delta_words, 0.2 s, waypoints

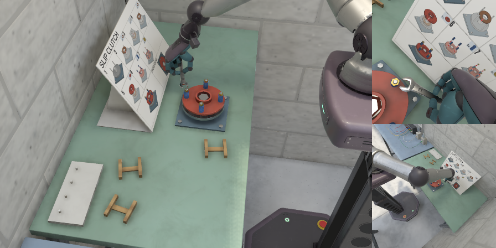R -16 924 1112, 26 96 -1, -96 26 -3, 2, tips 18 34 107, 19 57 108, 7 45 63, -10 43 56, -22 42 51. Base. Camera 1875, 0 73 69, 100 0 0

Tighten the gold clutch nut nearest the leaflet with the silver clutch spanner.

R left 17 near 6 ccw 12 tipright 3 close 2t500505498i501496498m500500500r500500500l500500500 B500500500
